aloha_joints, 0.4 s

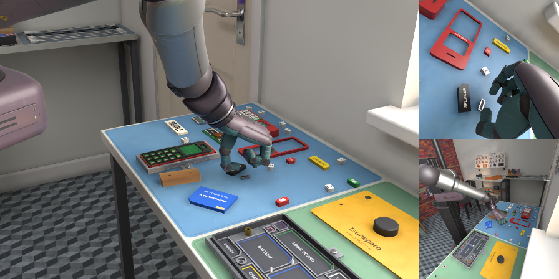R joints 83 78 55 116 38 -49 -81, 445 -257 18, 0 0 -100, 79 -62 0, 13, tips 18 28 107, 18 66 108, 6 44 74, -10 41 66, -22 39 60. Torso joints 745. Base. Camera -260 -647 450, 76 51 -41, 56 -83 0
[1.444, 1.357, 0.958, 2.019, 0.668, -0.856, -1.405, 0.13, 0.018, 0.028, 0.107, 0.018, 0.066, 0.108, 0.006, 0.044, 0.074, -0.010, 0.041, 0.066, -0.022, 0.039, 0.060, 0.745, 0.000, 0.000, 0.000]

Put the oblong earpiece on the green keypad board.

[1.436, 1.404, 0.929, 1.996, 0.612, -0.858, -1.386, 0.13, 0.018, 0.028, 0.107, 0.018, 0.066, 0.107, 0.006, 0.044, 0.074, -0.010, 0.041, 0.066, -0.021, 0.039, 0.059, 0.746, 0.000, 0.000, 0.000]
